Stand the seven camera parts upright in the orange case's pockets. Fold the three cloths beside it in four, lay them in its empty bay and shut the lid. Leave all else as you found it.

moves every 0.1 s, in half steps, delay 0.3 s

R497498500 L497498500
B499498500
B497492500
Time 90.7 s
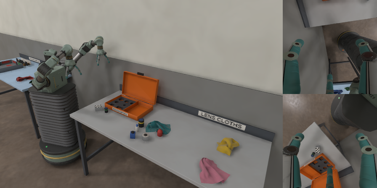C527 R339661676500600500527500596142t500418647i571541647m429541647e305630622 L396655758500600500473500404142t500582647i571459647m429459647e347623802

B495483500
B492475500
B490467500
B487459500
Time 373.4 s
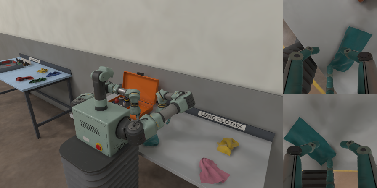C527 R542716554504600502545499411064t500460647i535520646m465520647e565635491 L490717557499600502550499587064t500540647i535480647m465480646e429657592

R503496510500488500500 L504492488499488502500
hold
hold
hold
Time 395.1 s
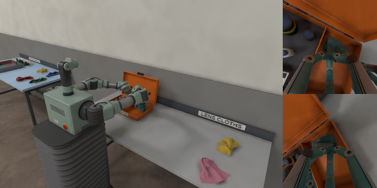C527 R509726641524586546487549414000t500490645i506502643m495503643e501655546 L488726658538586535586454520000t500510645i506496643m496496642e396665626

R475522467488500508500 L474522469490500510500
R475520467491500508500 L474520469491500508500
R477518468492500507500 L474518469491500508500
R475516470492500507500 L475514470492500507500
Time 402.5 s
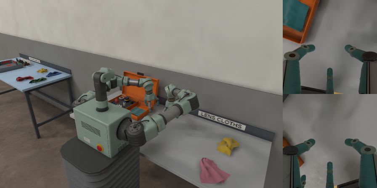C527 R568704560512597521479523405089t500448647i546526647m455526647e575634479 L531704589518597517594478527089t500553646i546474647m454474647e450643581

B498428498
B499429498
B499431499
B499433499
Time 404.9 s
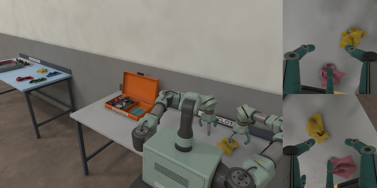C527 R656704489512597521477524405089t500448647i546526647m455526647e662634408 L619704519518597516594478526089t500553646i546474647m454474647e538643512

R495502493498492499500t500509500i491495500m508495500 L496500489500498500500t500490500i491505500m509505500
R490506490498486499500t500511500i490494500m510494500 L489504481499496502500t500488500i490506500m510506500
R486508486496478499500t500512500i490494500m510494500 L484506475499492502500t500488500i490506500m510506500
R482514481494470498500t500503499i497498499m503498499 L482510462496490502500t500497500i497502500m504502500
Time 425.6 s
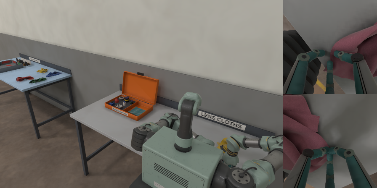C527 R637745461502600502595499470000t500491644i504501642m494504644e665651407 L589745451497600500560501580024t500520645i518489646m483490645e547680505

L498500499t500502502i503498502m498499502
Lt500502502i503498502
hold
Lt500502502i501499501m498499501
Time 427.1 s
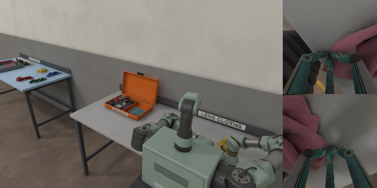C527 R637745461502600502595499470000t500491644i504501642m494504644e665651407 L589746451497600500560501580011t500514644i513493645m489494644e547680505

Lt500492497i490506494m509506494
Lt500491496i488508493m511507493
Lt500491496i488508492
Lt500490496m511508493
Lt500490495
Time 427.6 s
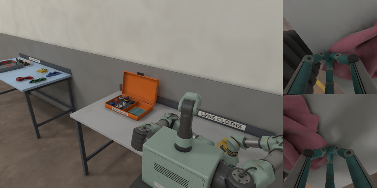C527 R637745461502600502595499470000t500491644i504501642m494504644e665651407 L590746451497600500560501580000t500510643i506494643m495496642e547680504

hold
Lt500490495i488509491m511508492
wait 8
R497492500 L497496500
R499486502 L498488503
R499478504 L499480504
R499472507 L499472504
R499468507 L499468504
R499468507 L499468504
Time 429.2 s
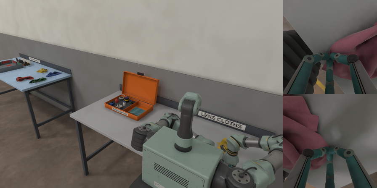C527 R637745461502600502595499470000t500491644i504501642m494504644e665650407 L589745451497600500560502580000t500510644i506494643m495496642e547679505

R499468507 L501468506
R499468507 L501468506
R499468507 L499468507
R501470506 L499468507
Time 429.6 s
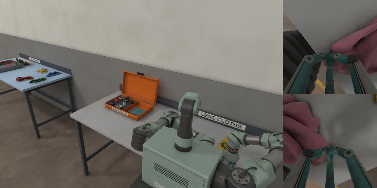C527 R637740462502600502595499470000t500491644i504501642m494504644e665648407 L590741452497600500560502580000t500510644i506494643m495496642e547677505

R499472504 L499470507
R499474504 L501472506
hold
R499488502
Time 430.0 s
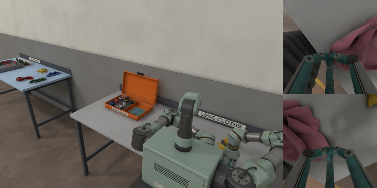C527 R637736464502600502595499470000t500491644i504501642m494504644e665644407 L590736454497600500560502580000t500510644i506494643m495496642e547672507

hold
hold
hold
hold
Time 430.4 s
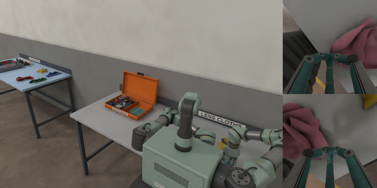C527 R637733464502600502595499470000t500491644i504501642m494504644e665643407 L590734454497600500560502580000t500510644i506494643m495496642e547671507

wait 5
R497488498500506500500 L494488501501498498500
R496478499500512500500e497484500 L492478504
R494460501500518500500 L487460510
R492444501500522500500 L483444515498500499500
R492432501500524500500 L481434518498502499500
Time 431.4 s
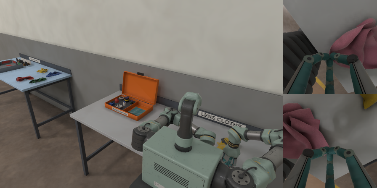C527 R637733464502600502595499469000t500491644i504501642m494504644e665643407 L590733454497600500560502580000t500510644i506494643m495496642e547671507

R490428500499526502500 L481428521500504500500
R490426500499528502500 L481426521500504500500
R490424500499528502500 L480424522500504500500
R487424500500528500500 L478424521500504500500
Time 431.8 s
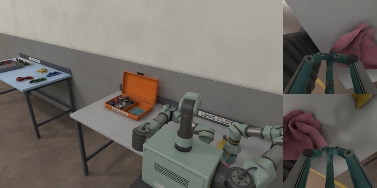C527 R637725464502600502591499458000t500491644i504501642m494504644e664636405 L588725457498600500559501580000t500510644i506494643m495496642e544664510

R484424500500526500500 L476426524500506500500
R479430501500528500500 L470430525500506500500
R472432500500530500500 L463434530500508500500
R460436499499536502500 L454438538500514500500
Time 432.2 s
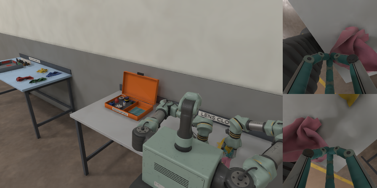C527 R635714465501600501583500445000t500491644i504501642m494504644e663630404 L585714460498600500561501579000t500510644i506494643m495496642e539655512

R450440498499542502500 L446440549500520500500
R438444497499546502500 L437444557500524500500
R431450496500548500500 L430448559500526500500
R426452497500550500500t500512493 L427452559500526500500
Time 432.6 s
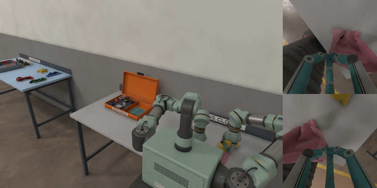C527 R631703465501600501573500432000t500491644i504501642m494504644e661624404 L580704465498600500565501576000t500510644i506494643m495496642e531648516

R423454497500550500500 L430454559500526500500
R421454496499550502500 L430454559500526500500
R418454496499548502500 L433454559500528500500
R418454496499550502500 L434454560500528500500
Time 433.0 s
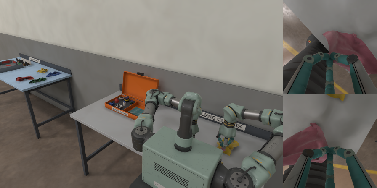C527 R621696465501600501553500415000t500491644i504501642m494504644e657619407 L569696475499600500575501566000t500510644i506494643m495496642e514641519

R416456497502550501500 L435454558500526500500
R416456497502550501500 L437454560500526500500
R416456497502548501500 L439454557500526500500
R418456496499546502500 L442456553500526500500
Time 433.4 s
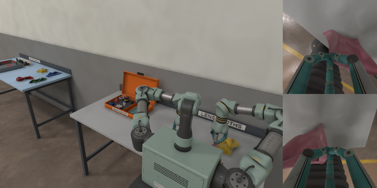C527 R608689464501600500528500404000t500491644i504501642m494504644e651615412 L559689484499600500584500554000t500510644i506494643m495496642e497636519

R423460497499544502500 L448460548500522500500
R438468497499540502500 L459468539500516500500
R455476495502532501500 L470476528500510500500
R475484496502520501500 L483484515
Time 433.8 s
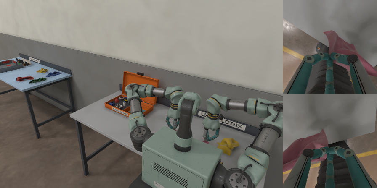C527 R595682464501600500503500400000t500491644i504501642m494504644e644611417 L549682494500600500591500542000t500510644i506494643m495496642e483633517

Lm512507492
hold
R500498497500502500500
hold
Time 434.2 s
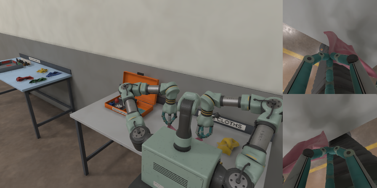C527 R588679464500600500486500401000t500491644i504501642m494504644e641609419 L545679499500600500593500537000t500510644i506495643m495496642e478632515

hold
hold
hold
R502498494
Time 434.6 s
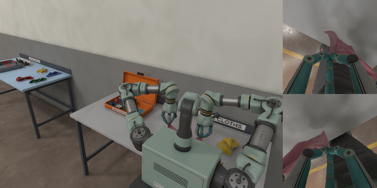C527 R588679464500600500485500401000t500491644i504501642m494504644e641609419 L544679499500600500593500537000t500510644i506495643m495496642e478632515

R504498495 L504496495
hold
hold
hold
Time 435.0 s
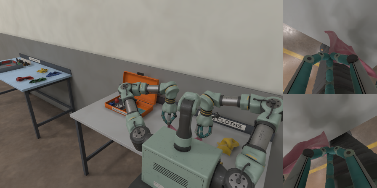C527 R588679464500600500485500401000t500491644i504501642m494504644e641609419 L544679499500600500593500537000t500510644i506495643m495496642e478632515

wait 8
R501498493 L497498498
R500500490 L494500498
R500500487 L488500498
R498502486 L485502496
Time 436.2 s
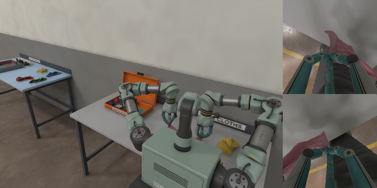C527 R588679464500600500485500401000t500491644i504501642m494504644e641609419 L545679499500600500593500537000t500510644i506495643m495496642e478632515

R498502486 L484502495
R498502486 L484502495
R501502486 L487502497
R501502486 L488500498
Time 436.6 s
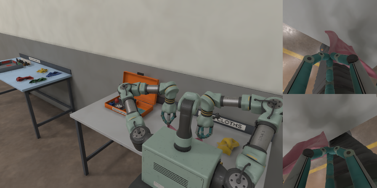C527 R588679463500600500485500401000t500491644i504501642m494504644e642609419 L543679499500600500593500537000t500510644i506495643m495496642e477632515

Rt500499502i504504505m498502503 L491500498
Rt500500502i503503505m500501503
Rt500501502i502502504
Rt500504500i498499501m503498500
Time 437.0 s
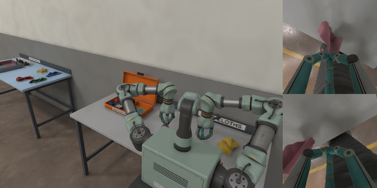C527 R588680461500600500485500401000t500491644i504501642m494503644e642610418 L541680499500600500593500537000t500510644i506495643m495496642e474633515

Rt500505500i496498500m504498500
Rt500506497i493496496m507496496
Rt500505498i494497497m506496497
Ri494496497m507496497
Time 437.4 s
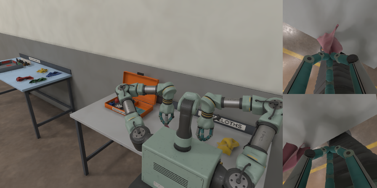C527 R588680461500600500485500401001t500492647i507504647m493504647e642610418 L540680499500600500593500537000t500510644i506495643m495496642e474633515

Rt500505498
hold
hold
hold
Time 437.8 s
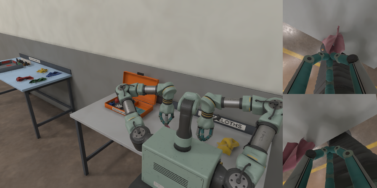C527 R588680461500600500485500401000t500492647i506504647m493504647e642610418 L540680499500600500593500537000t500510644i506495643m495496642e474633515

hold
hold
hold
hold
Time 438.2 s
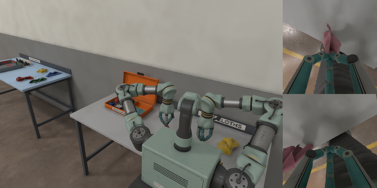C527 R588680461500600500485500401000t500492647i506503648m494504648e642610418 L540680499500600500593500537000t500510644i506495643m495496642e474633515

hold
hold
hold
Rm506496496
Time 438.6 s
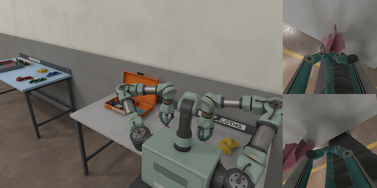C527 R588680461500600500485500401000t500492647i506503648m494504648e642610418 L540680499500600500593500537000t500510644i506495643m495496642e474633515

hold
hold
hold
hold
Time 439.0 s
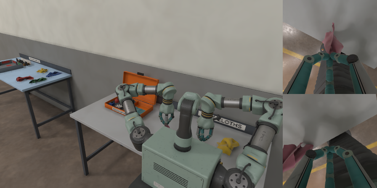C527 R588680461500600500485500401000t500492647i506503648m494503648e642610418 L540680499500600500593500537000t500510644i506495643m495496642e474633515

hold
Rm505497497
hold
hold
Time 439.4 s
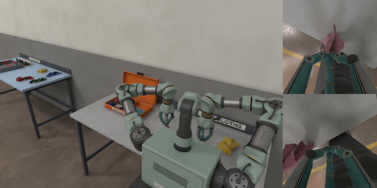C527 R588680461500600500485500401000t500492647i506503648m494503647e642610418 L540680499500600500593500537000t500510644i506495643m495496642e474633515

hold
Rt500504498
Ri495497497
hold
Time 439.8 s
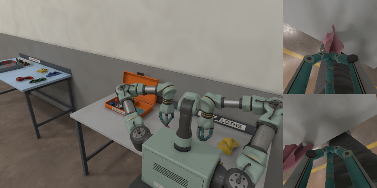C527 R588680461500600500485500401000t500492647i506503648m493504648e642610418 L540680499500600500593500537000t500510644i506495643m495496642e474633515

hold
hold
hold
hold
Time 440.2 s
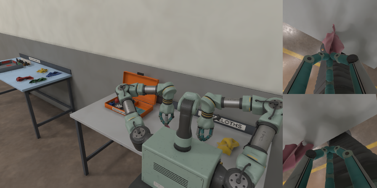C527 R588680461500600500485500401000t500492647i506503647m493504647e642610418 L540680499500600500593500537000t500510644i506495643m495496642e474633515

hold
hold
hold
hold
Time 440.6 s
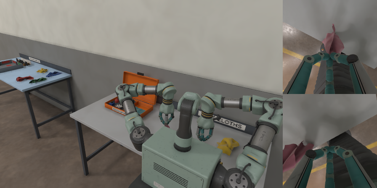C527 R588680461500600500485500401000t500492647i506503647m493504647e642610418 L540680499500600500593500537000t500510644i506495643m495496642e474633515

hold
hold
hold
Ri495498497
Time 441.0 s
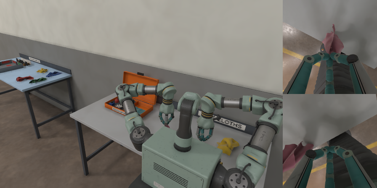C527 R588680461500600500485500401000t500492647i506503647m493504647e642610418 L540680499500600500593500537000t500510644i506495643m495496642e474633515

hold
Li487509491
hold
Rt500504497
